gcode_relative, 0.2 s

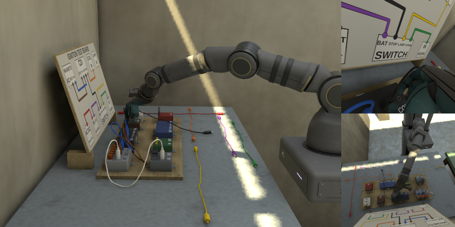R 661 -298 77, 20 11 -97, 50 -86 1, 11, tips 14 23 91, 14 56 91, 6 37 61. Base. Camera 501 1036 470, 1 -97 -26, -100 -1 1

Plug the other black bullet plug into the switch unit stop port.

G91 G1 X-14.1 Y-6.6 Z16.7 A0.0 B0.0 C0.0 S12.9
M100 (thumb) 0.0 1.6 -0.4
M100 (index) 0.1 -2.3 0.4
